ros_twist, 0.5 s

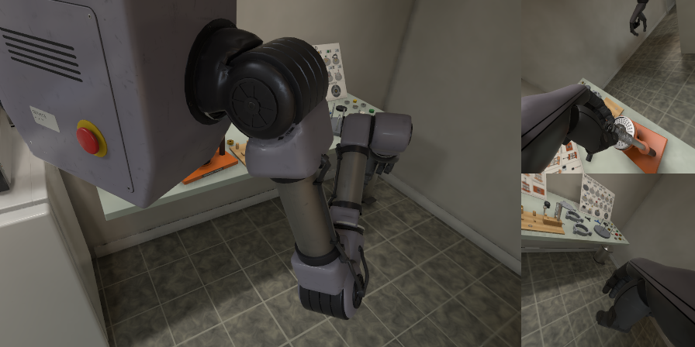R 445 -312 993, 0 3 -100, 100 8 1, 31, tips 15 24 124, 22 69 125, 5 70 126, -11 40 66, -27 38 59. L 425 296 1088, 3 0 -100, -63 78 -2, 14, tips 15 -32 124, 22 -61 125, 5 -60 125, -12 -43 55, -28 -40 51. Base. Camera -289 -374 1479, 73 36 -58, 48 -87 6

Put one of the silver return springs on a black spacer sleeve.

right_twist: {linear: {x: 0.000, y: 0.000, z: 0.000}, angular: {x: 0.00, y: 0.00, z: 0.00}}
right_gripper: {position: 0.031}
right_thumb: {thumb_x: 0.000, thumb_y: 0.000, thumb_z: 0.000}
right_index: {index_x: 0.000, index_y: 0.000, index_z: 0.000}
right_middle: {middle_x: 0.000, middle_y: 0.000, middle_z: 0.000}
right_ring: {ring_x: 0.000, ring_y: 0.000, ring_z: 0.000}
right_little: {little_x: 0.000, little_y: 0.000, little_z: 0.000}
left_twist: {linear: {x: 0.000, y: 0.001, z: -0.128}, angular: {x: 0.00, y: 0.00, z: 0.00}}
left_gripper: {position: 0.000}
left_thumb: {thumb_x: 0.000, thumb_y: 0.000, thumb_z: 0.000}
left_index: {index_x: 0.000, index_y: 0.000, index_z: 0.000}
left_middle: {middle_x: 0.000, middle_y: 0.000, middle_z: 0.000}
left_ring: {ring_x: 0.000, ring_y: 0.000, ring_z: 0.000}
left_little: {little_x: 0.000, little_y: 0.000, little_z: 0.000}
cmd_vel: {linear: {x: 0.000, y: 0.000}, angular: {z: 0.000}}
